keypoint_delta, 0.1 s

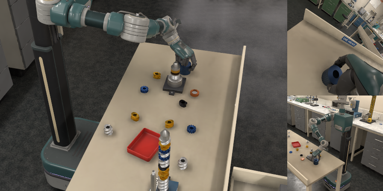R 184 1103 1511, 1 100 1, 85 -1 -52, 48, tips 15 15 124, 23 78 126, 6 77 125, -10 43 56, -22 42 51. Base. Camera 1919, -1 65 76, 100 1 0

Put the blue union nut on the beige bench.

R499502500503501495497501503t500499500i500501500r500499500l500500500 B500500500
